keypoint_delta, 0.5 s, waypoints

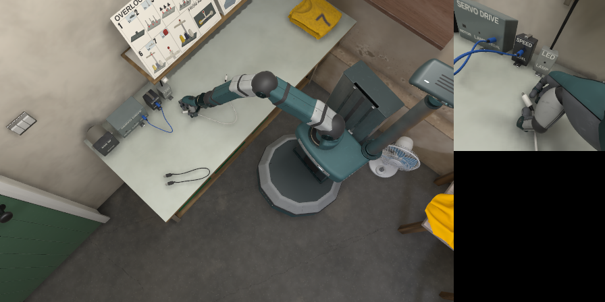R -238 1585 721, -25 93 -25, -70 0 71, 15, tips 17 26 106, 17 68 107, 6 44 74. Base. Camera 1583, -2 95 31, 100 2 0

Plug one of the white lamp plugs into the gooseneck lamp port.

R500474500503500497497500503t500500500i500500500m500500500
